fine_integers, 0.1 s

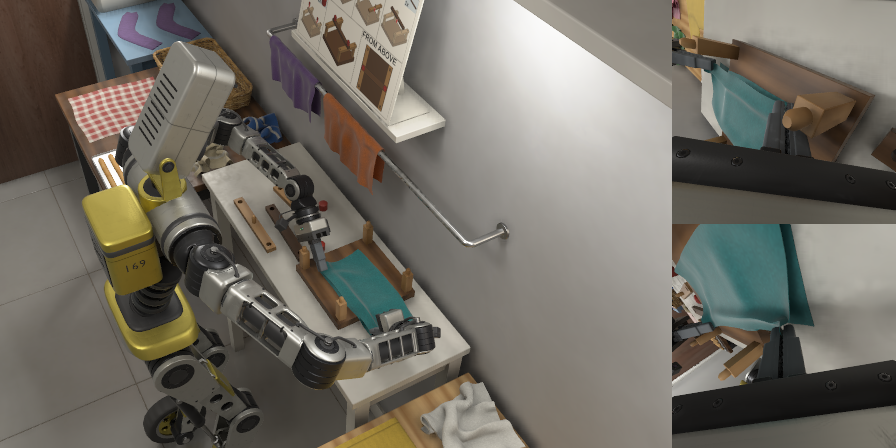R 398 -328 33, -5 71 -71, -8 -71 -70, 2. L 381 -90 49, -7 -71 -70, -5 71 -71, 2. Base. Camera -246 -1232 1485, 36 61 -70, 87 -49 1
39795,-32833,3276,-23559,653,939,174,38127,-9049,4866,371,-28261,11720,175,0,0,0

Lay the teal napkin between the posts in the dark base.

39758,-32925,3277,-23573,669,935,1374,38133,-9049,4868,383,-28262,11698,1375,-1,-1,-1
